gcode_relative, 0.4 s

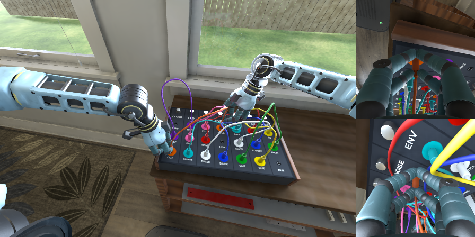R 536 -116 113, -12 26 -96, -87 -50 -2, 0, tips 19 -4 132, 19 7 133, -19 4 130, -19 -5 131. L 377 103 98, 8 -26 -96, 96 27 1, 0, tips 19 7 131, 19 -5 132, -19 -10 130, -19 10 130. Base. Camera 124 12 539, 66 12 -74, 18 -98 0

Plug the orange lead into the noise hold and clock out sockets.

T1 G91 G1 X3.9 Y-1.3 Z9.5 A1.0 B-0.1 C-0.1 S0.0
T1 M100 (thumb) 0.0 -14.5 5.3
T1 M100 (index) 0.0 18.7 7.0
T1 M100 (middle) 0.0 17.9 7.4
T1 M100 (ring) 0.0 -18.1 7.4
T2 G91 G1 X2.2 Y0.5 Z1.8 A-0.3 B-0.3 C0.1 S0.0
